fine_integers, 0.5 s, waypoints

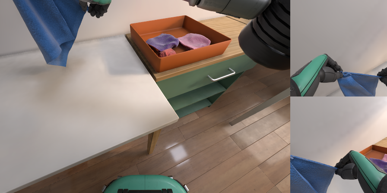R 678 192 989, 48 60 -64, 86 -46 21, 0, tips 12 43 125, 22 51 126, 2 51 126, -12 47 122, -27 49 109. L 622 291 1125, 41 16 -90, -82 -36 -44, 0, tips 15 -42 126, 21 -55 127, 1 -52 127, -13 -47 122, -28 -49 109. Base. Head 0 32. Camera 247 0 1083, 59 0 -81, 0 -100 0
67796,19163,98899,-21957,-14632,-11717,0,1246,4252,12482,2196,5149,12604,166,5065,12580,-1228,4706,12184,-2711,4876,10950,62165,29102,112548,-22985,15057,-3617,0,1465,-4164,12551,2109,-5517,12686,78,-5239,12670,-1272,-4702,12154,-2792,-4906,10910,0,0,0,-14,5589

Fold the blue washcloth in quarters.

67395,18164,99099,-22055,-15085,-11492,33,1945,7951,10482,1867,2973,11548,462,4026,12031,-1228,4700,12185,-2712,4871,10950,61964,28503,112548,-22486,15891,-3699,0,1948,-8001,10455,1879,-3158,11603,457,-3887,11934,-1250,-4731,12204,-2780,-4984,10910,-3,-1,-9,71,5575
